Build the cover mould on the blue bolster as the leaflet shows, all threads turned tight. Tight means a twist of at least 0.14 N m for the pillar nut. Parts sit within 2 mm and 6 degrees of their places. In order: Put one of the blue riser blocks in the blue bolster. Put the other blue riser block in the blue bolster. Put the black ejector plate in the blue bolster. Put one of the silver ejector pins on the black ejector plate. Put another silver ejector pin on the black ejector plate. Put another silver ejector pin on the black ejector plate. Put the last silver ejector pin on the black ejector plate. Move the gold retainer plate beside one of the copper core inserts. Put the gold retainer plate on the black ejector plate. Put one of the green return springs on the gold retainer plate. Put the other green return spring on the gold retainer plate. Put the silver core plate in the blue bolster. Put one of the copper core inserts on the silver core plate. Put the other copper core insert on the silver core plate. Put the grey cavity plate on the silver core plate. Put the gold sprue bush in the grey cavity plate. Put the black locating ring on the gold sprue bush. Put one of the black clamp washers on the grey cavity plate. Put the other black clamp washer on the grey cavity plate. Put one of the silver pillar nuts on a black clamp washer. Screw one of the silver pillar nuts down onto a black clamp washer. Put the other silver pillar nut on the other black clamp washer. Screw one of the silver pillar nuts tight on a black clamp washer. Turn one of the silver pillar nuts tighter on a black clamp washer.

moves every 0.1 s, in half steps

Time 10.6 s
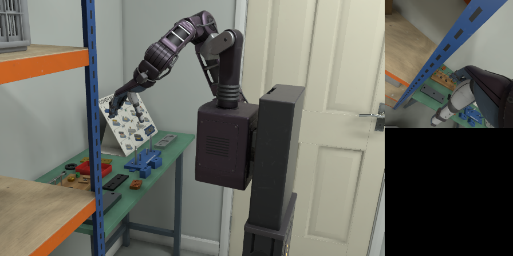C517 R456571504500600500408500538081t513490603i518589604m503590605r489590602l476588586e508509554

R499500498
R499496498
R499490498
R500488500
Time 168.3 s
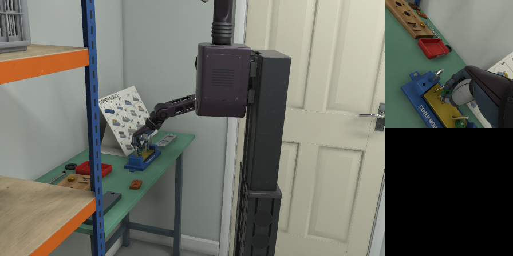C517 R447647642500600500400500501009t513529605i518549605m504550606r489542602l477544591e532581653

hold
hold
hold
R497498497t499508498i500495499
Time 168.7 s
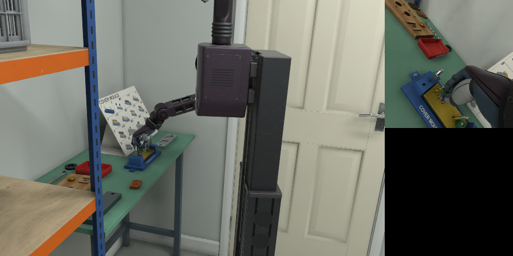C517 R447647642500600500400500501009t514529605i517550606m504550606r489542602l477544591e532581653

hold
hold
hold
R501500498499500502500
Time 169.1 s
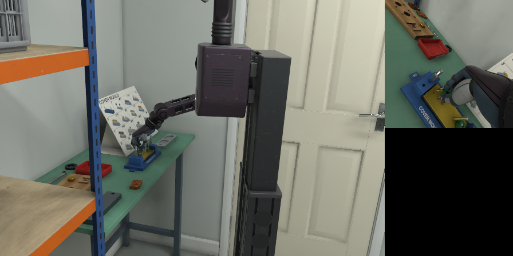C517 R446646641500600500400500501009t513528605i518549606m504550606r489542602l477544591e532581653

R502502499497500503500
R502502499494500502500
R502502499
R502504499498500501500
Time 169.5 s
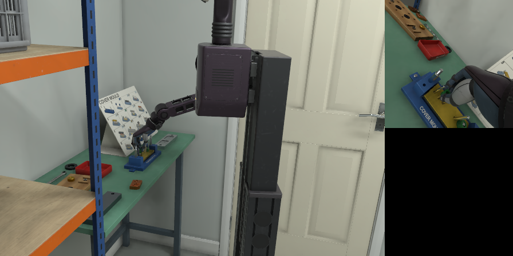C517 R447647641499600497400499501009t513528605i518549606m504550606r489542602l477544591e532580653

R501508498
R499514496
R499518498
R499520498
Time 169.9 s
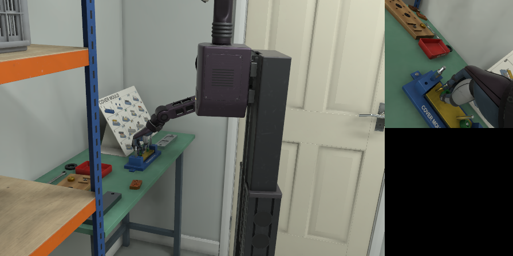C517 R447650641498600496400498501009t513528605i518549606m504550606r489542602l477544591e532582652

R499518498
R499510498
hold
hold
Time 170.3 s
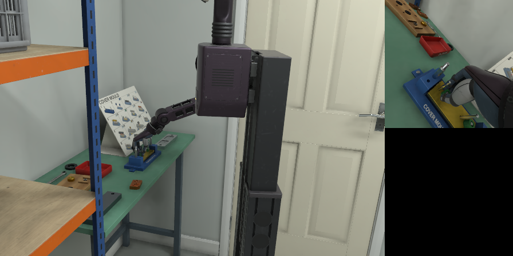C517 R447652641498600496400498501009t513528605i518549606m504550606r489542602l477544591e532583651

Rt500504499i500498500m500498500
Rt501500500i500499500m500499500
Rt500498500i500502500m500502500r500502500l500502500
Rt500496500i500504500m500504500r500505500l500505500
Rt499490499i500511499m500511499r500517500l500514500
Rm500508499r500515500l499513501
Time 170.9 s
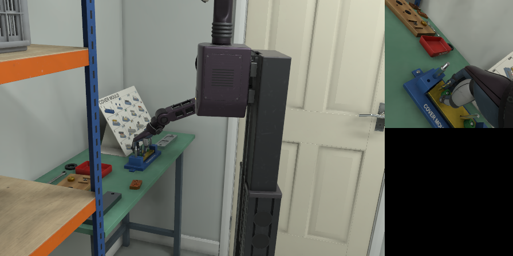C517 R447652641498600496400498501019t513523605i518554606m504555606r489549602l477550591e532583651

Rt500495499i500506499r500511500
Rt500499500i500501500l501506500
hold
hold
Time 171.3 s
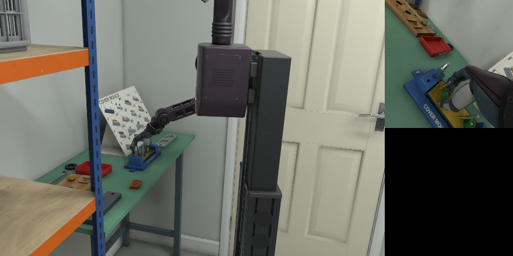C517 R447652641498600496400498501029t513518605i518560605m504560605r489560602l477561592e532583651

Rl500501500
Rm500499500
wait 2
R499486498
R500468500
R504454505
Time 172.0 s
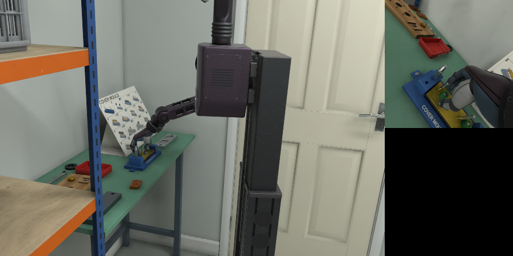C517 R447649642498600496400498502028t513518605i518560605m504559605r489560602l477562592e532581653

R506444513
R509432533
R514424550
R515426552
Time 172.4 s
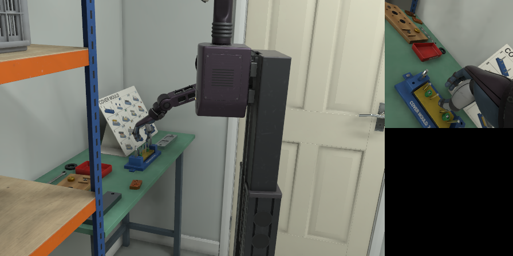C517 R449635649498600496400498502028t513518605i518560605m504559605r489560602l477562592e535567660

R514432548e524456510
R510446537e529498494
R508464527e524510491
R504482513e511508495
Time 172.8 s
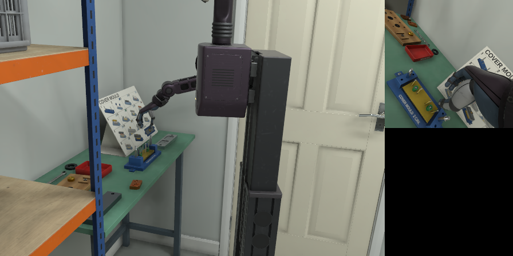C517 R451624657498600496400498501028t513518605i518560605m504559605r489560602l477562592e540562660

Re503504497
hold
hold
hold
hold
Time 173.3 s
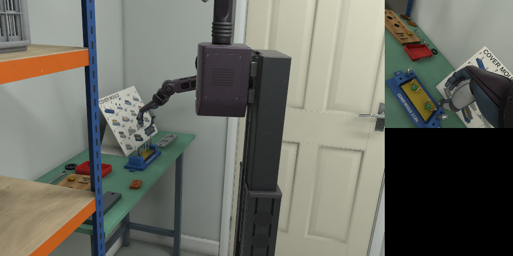C517 R452622658498600496400498501028t513518605i518560605m504559605r489560602l477562592e540563660

R499502498
R499514498e498514501
R499530498e498530501
R498542499e498540501
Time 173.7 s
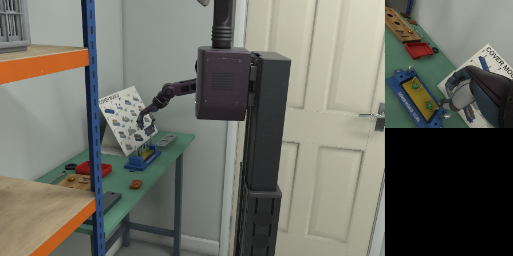C517 R452626658498600496400498501028t513518605i518560605m504559605r489560602l477562592e540566660

R498550499e496542501
R499548496e498542501
R499540496e500542500
R499538498e500540500
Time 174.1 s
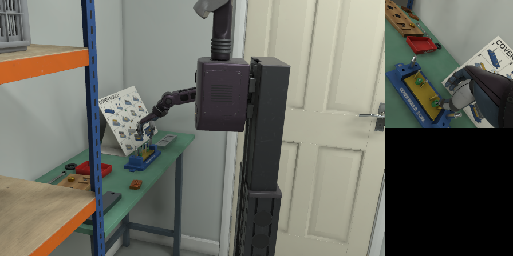C517 R452637658498600496400498501028t513518605i518560605m504559605r489560602l477562592e540575660

R499538498e500538500
R501538498e500538500
R501536498e500538500
R499536498e500538500
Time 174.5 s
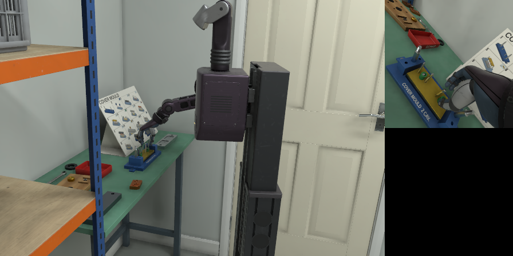C517 R452645658498600496400498501028t513518605i518560605m504559605r489560602l477562592e540584660

R499530498e500536500
R499516498e502526501
hold
R499498496
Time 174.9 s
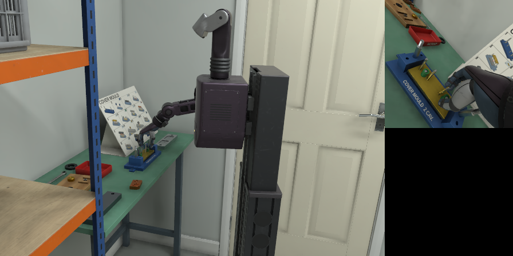C517 R452649658498600496400498501028t513518605i518560605m504559605r489560602l477562592e540589660

hold
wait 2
Rt500499500i500503500m500501500
Rt500492501i501511502m500507502r501494498l500498499
Rt500481501i501520501m501517502r502479484l503485494
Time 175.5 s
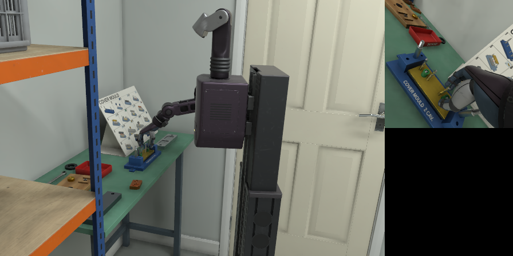C517 R452649658498600496400498501034t513516605i518564606m503561606r489558602l477561592e540589660

Rt500475499i502522499m501524500r502474466l505474481
Rt500480497i502518497m502522498r501483461l505475465
Rr500496475l501488467
Rr500500488l500498480
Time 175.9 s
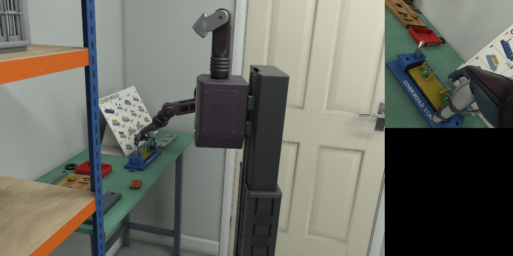C517 R452649658498600496400498501081t513491604i520588605m505588605r491533561l482532558e540589660

Rm500502500r500500496l500500495
Rt500499500r500501497l501500498
Rr501500498
hold
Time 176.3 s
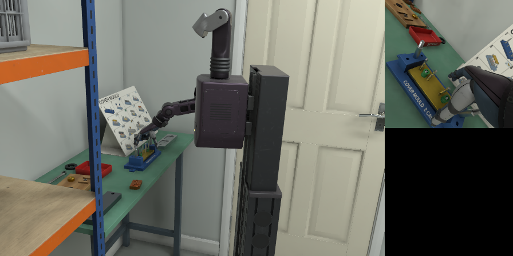C517 R452649658498600496400498501081t513489603i520589604m505590605r491534556l482532551e540589660

hold
hold
hold
hold
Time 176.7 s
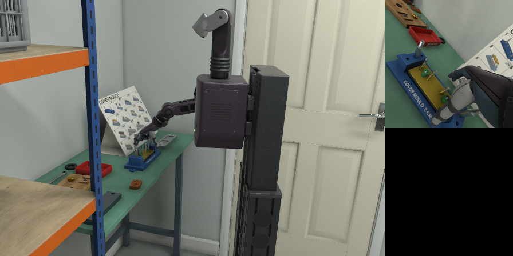C517 R452649658498600496400498501081t513490603i520589604m505590605r492533555l482532550e540589660

hold
R502476508t500504501i500495501m500495500e509510493
R506456521500502500500e518516489
R514458544500506500500t500504501i500494501m500495500e517526485
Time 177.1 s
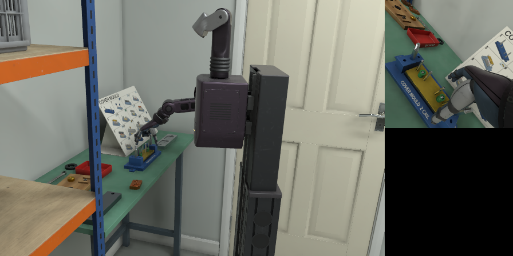C517 R452646660498600496400498502081t513492604i520586605m505587605r492533555l482532550e542591659

R522474571501512498500t500503501i500499500m500499500e515520487
R527496588501514498500t500507501i500498500m500498500r500501498l500501498
R530514598502514499500t500502500i499500500r500501500l500500499
R533522601504514499500t500504500i500498500m500497500r500500499l500500499
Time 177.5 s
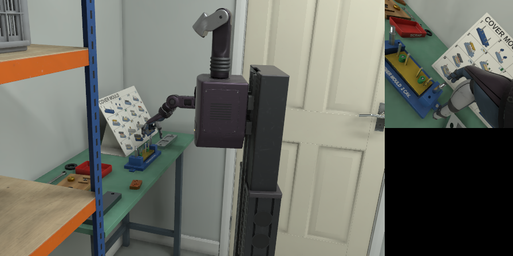C517 R458643679498600497401499511072t513498605i520582605m505583605r492534554l482533549e544594657

R533522601503514497500t500498499i500501500m500499500r500500501l500500501
R533524601503516497500t500503500i500497500m500497500r499500500l500501500
R530524600504516499500t500498500i500500499m500499500r500500501l500500501
R528522594504514499500i500500499r500500501
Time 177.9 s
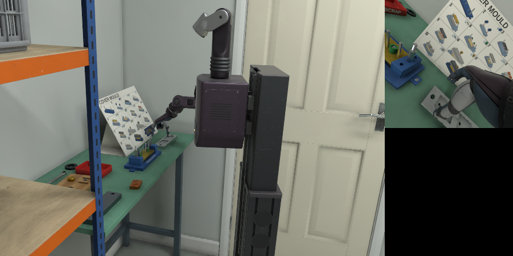C517 R466648701499600498403500522069t513499605i520580605m505581605r492534555l482533550e540595658

R526520586504512499500i500501500m500501500
R520516565504510499500
R514512542
R505506519501504498500
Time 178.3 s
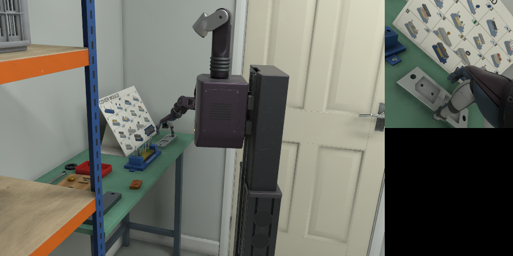C517 R471652716500600499404500529072t513497605i520581605m505581605r492534556l482533550e532595659

hold
R499498498502500499500
hold
hold
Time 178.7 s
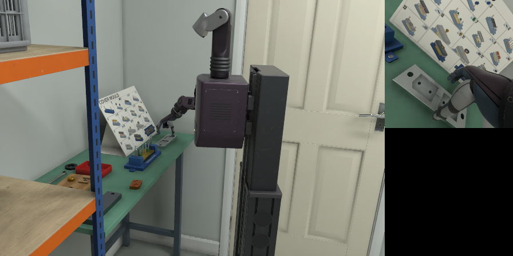C517 R471652717500600500405500530072t513497605i520581605m505581605r492534556l482533550e531595659

R501522496
R503542495
R501542498
R499532498
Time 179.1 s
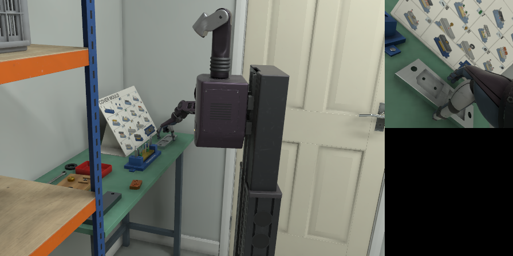C517 R471659717500600500404500530072t513497605i520581605m505581605r492534556l482533550e529599658

R499518496
R501506496
hold
Rt500504500i500494500m500494500
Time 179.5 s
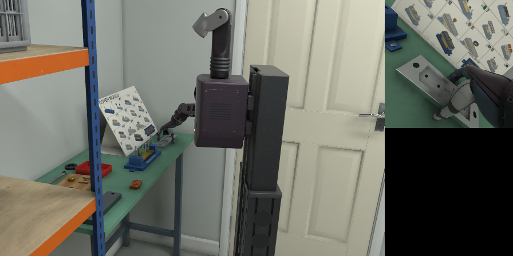C517 R471662717500600500405500530072t513497605i520581605m505581605r492534556l482533550e527600658

Rt500510500i500488500m500488500
Rt500510500i500488500m500488500
Rt500509499i500495500m500495500
Rt500503500
Rt501516500i499492500m500492499r500500498l500500498
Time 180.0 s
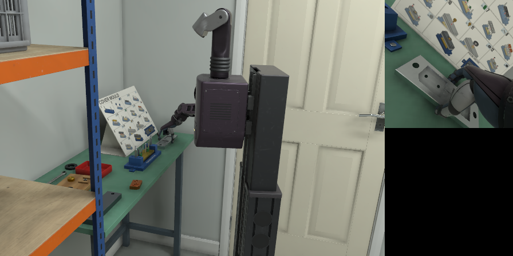C517 R471662717500600500405500530054t513505605i520572605m505572605r492534555l482533550e527600658

Rt501529497i499485499m500486497l501500498
Rt502532495i499484498m500484496r500500497
Rt502533494i499482498m499483496l501501498
Rr500500498
Rt502533493r500500498l500500498
Rr500500498l500500498
hold
Rr500500498l500500498
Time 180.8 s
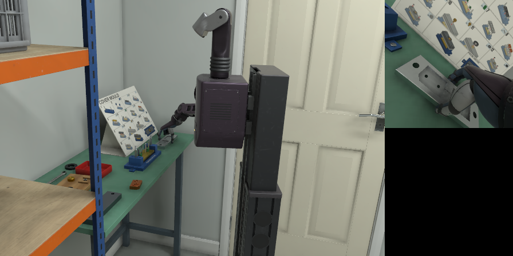C517 R471662717500600500405500530052t513506605i520571606m505571605r492534550l482533545e527600658

hold
R501496498500502500500r500500498l500501498
hold
hold
Rr499501499l500501499
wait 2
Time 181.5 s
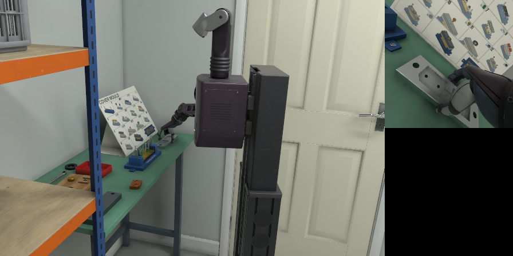C517 R472662717500600500405500530052t513506605i520571606m505571605r491535547l482535543e528600658

R499488496
R498478494r500501499e512484505
R496460485
R492446471
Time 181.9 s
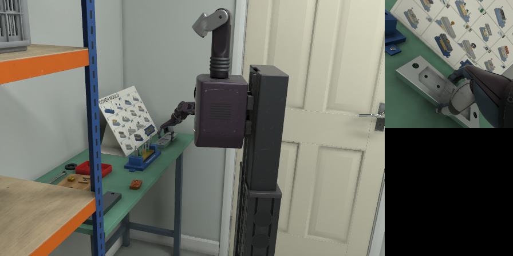C517 R471658716500600500405500531052t513506605i520571606m505571605r491535547l482535542e531597659

R488424458
R485412448
R482408443500498500500
R480412443e526494495
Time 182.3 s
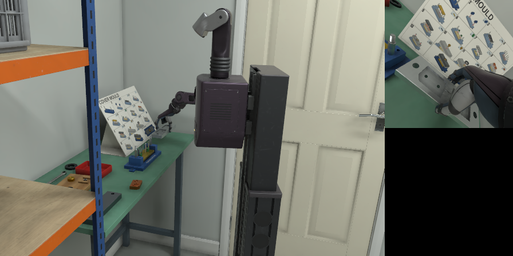C517 R468641706500600500405500530052t513506605i520571606m505571605r491535547l482535542e542590659

R479430441e516508491
R480452435e510516491
R473474420e507524488
R468488407500498500500e504520491
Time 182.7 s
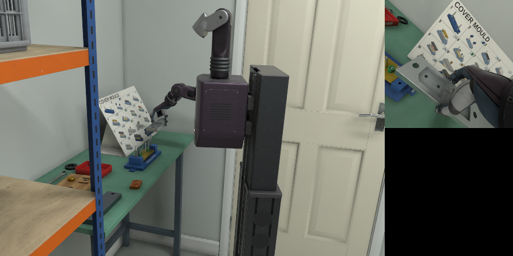C517 R463630692500600500405500530052t513506605i520571606m505571605r491535547l482535542e545593657

R465496400e503510495
R467498399e498506499
R467498399498498501500e490502503
R466498402
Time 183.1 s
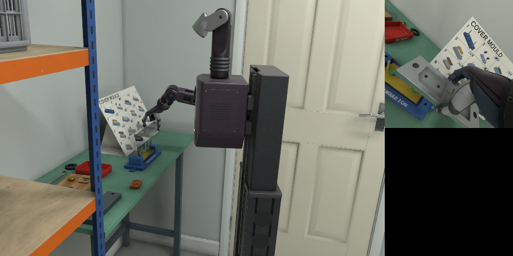C517 R456630670500600501404500529052t513506605i520571606m505571605r491535547l482535542e544595656

R470498407e477488513
R473498418e473486514
R481506441e480490510
R490512463e487496506
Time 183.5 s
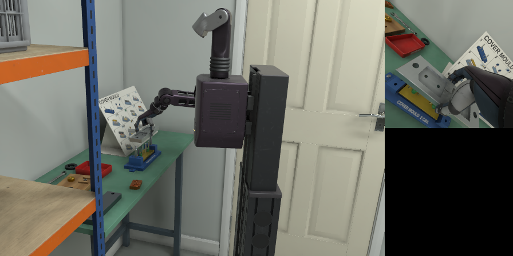C517 R450631655500600500404500528052t513506605i520571606m505571605r491535547l482535542e539593659

R495508483
R498500492500498500500
hold
hold
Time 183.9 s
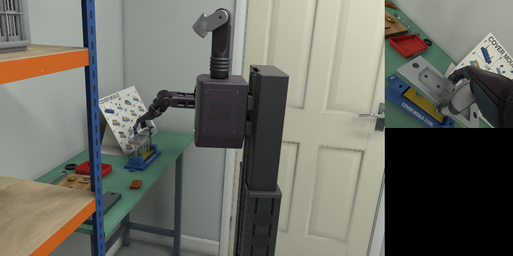C517 R449633651500600500404500528052t513506605i520571606m505571605r491535547l482535542e538592659

R500504500499498502500
R500510500497498503500
R500514500
R499514498
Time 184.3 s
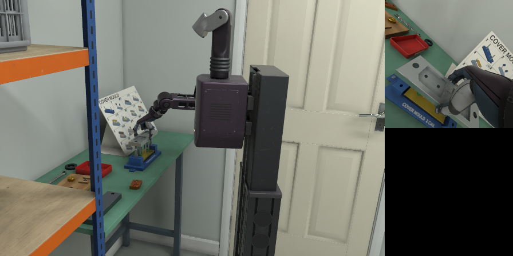C517 R449635652499600499404499527052t513506605i520571606m505571605r491535547l482535542e539594659

R499518496
R499520496t501532493i498482497m500483496r500501500
R499518498
R500514500
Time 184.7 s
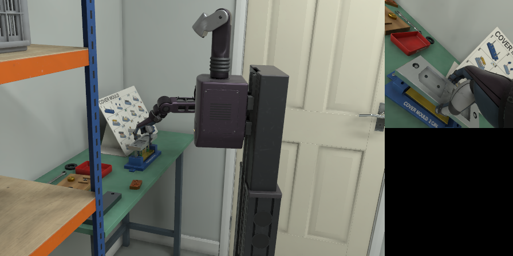C517 R449640652499600499404499527052t513506605i519570605m505570605r492536547l482535542e539595658

R501514498
R501514496
R499522498
R499526498
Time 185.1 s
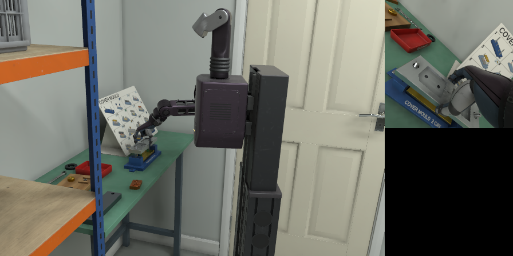C517 R449645652499600499404499527052t513506605i519570605m505570605r492536547l482535542e539597657

R501522498
R501516498
R501508498
hold
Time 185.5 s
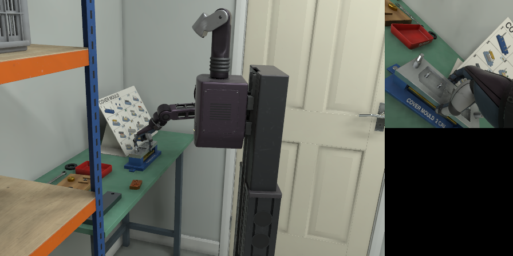C517 R449649652499600499404499527052t512506605i519570605m505570605r492536547l482535542e539598656

hold
R499500498t501525497i500487499m500488498
Rt500509500i500496500m500496500
Rt500499500i500501500m500501500
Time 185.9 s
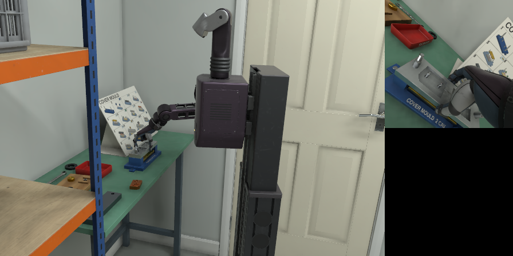C517 R449649652499600499404499527053t512505605i519571605m505571605r492536547l482535542e538598656

Rt500497500i499503500m500503500
Rt500496500i500505500m500505500
Rt500491500i500510500m500510500r500499504l500499503
Rt500494500i501507500m500507500r500499503
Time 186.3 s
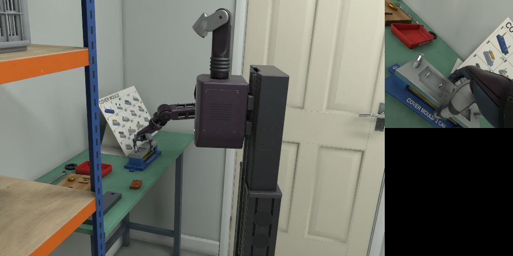C517 R449649652499600499404499527070t512497605i519580606m505579606r492535549l482535544e538598656

Rt500498500r500498505l500498505
Rt500502500r500500503l500499502
Rr500500503l500500501
Rr500500502l501500501
hold
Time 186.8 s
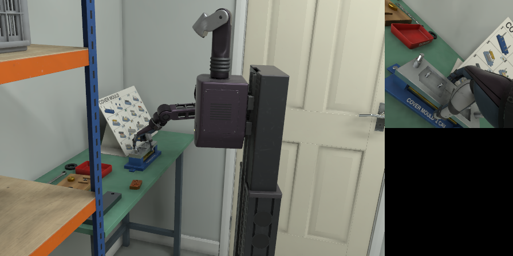C517 R449649652499600499404499527070t513498605i520581606m505581605r492534554l482533548e539598656

Rr500500502l500500501
Rl500500501
Rr500500501l500500501
R499500498r500499501l500500501
Rl500500501
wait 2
R499486498
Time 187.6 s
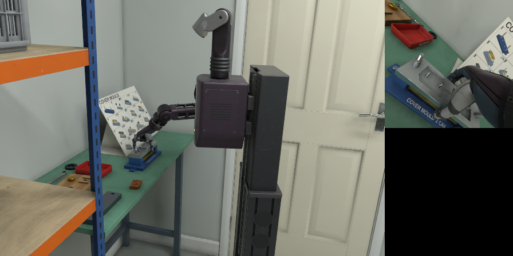C517 R449649652499600499404499527070t513498605i520581606m505581605r492534556l482533550e539598656

R499470498
R499454498e499476511
R498444499
R499448496
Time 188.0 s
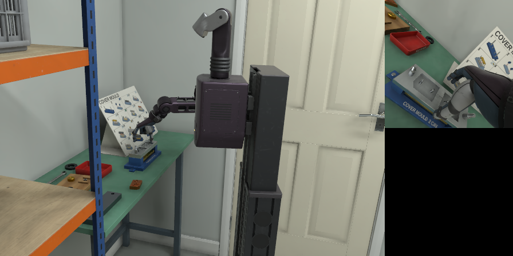C517 R449638652499600499404499527070t513498605i520581606m505581605r492534556l482533550e539594658

R499458496
R499476498
hold
R499498498
hold
B500500501
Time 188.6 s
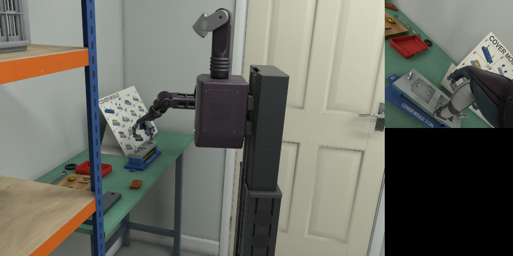C517 R449634652499600499404499527070t513498605i520581606m505581605r492534556l482533550e538593659

B502501508
B506502520
B510503535
B514505548
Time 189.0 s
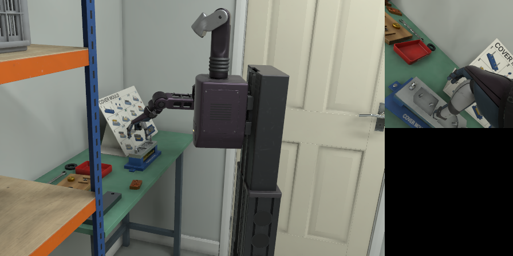C517 R441634646499600499402499521070t513498605i520581606m505581605r492534556l482533550e530593658

B517507558
B519508565
B520508570
B521508572
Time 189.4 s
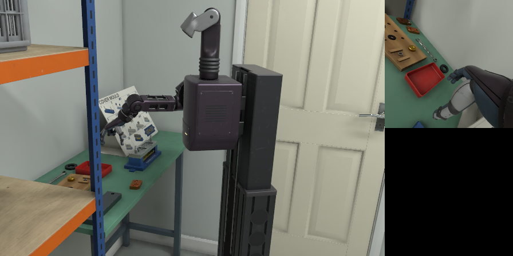C517 R416634622499600499400499502070t513498605i520581606m505581605r492534556l482533550e500593651

B520508570
B518507565
B516506556
B513505544
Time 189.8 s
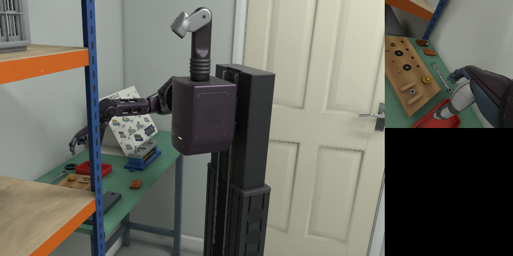C517 R397634596500600499401500484070t513498605i520581606m505581605r492534556l482533550e473593638

B509503532
B505502519
hold
hold
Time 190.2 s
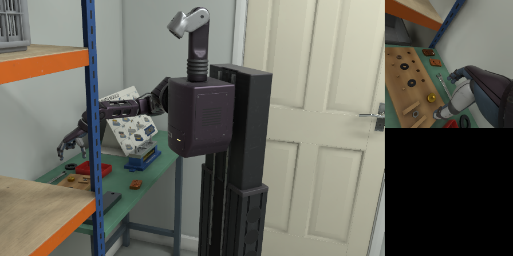C517 R390634582500600499403500476070t513498605i520581606m505581605r492534556l482533550e464593633

hold
hold
hold
hold
